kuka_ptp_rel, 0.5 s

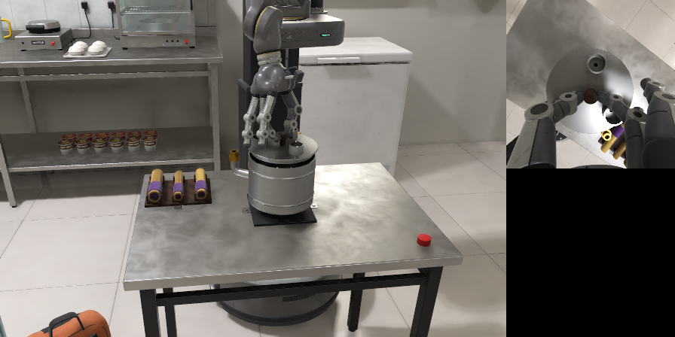R joints 47 37 20 126 8 11 22, 502 -178 231, 27 11 -96, 38 -93 0, 21, tips 0 -23 175, 30 95 176, 0 21 177, -30 95 176. Torso joints 891. Camera 1548 -587 663, -86 27 -43, 30 95 0

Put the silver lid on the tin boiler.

PTP_REL {A1 0.28, A2 1.69, A3 0.16, A4 0.21, A5 0.43, A6 -2.68, A7 0.03}
GRIP(5.7)
